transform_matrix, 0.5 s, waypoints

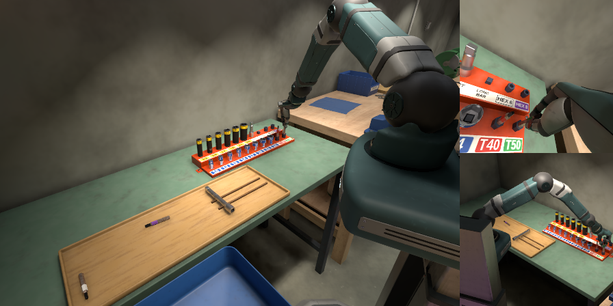R 466 -533 84, -1 -4 -100, 63 -78 2, 0, tips 15 35 125, 16 55 126, 7 45 64. Base. Camera 147 557 554, 44 -75 -49, -87 -49 -3
matrix: 0.778 0.628 -0.015 0.466 0.627 -0.778 -0.041 -0.533 -0.037 0.023 -0.999 0.084; gripper: 0.000; thumb: 0.015 0.035 0.125; index: 0.016 0.055 0.126; middle: 0.007 0.045 0.064
base: 0.000 0.000 0.000

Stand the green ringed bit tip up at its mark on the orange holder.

matrix: 0.815 0.579 0.008 0.466 0.579 -0.815 0.003 -0.534 0.008 0.002 -1.000 0.082; thumb: 0.017 0.045 0.122; index: 0.018 0.045 0.123; middle: 0.007 0.045 0.063
base: 0.001 0.000 0.001
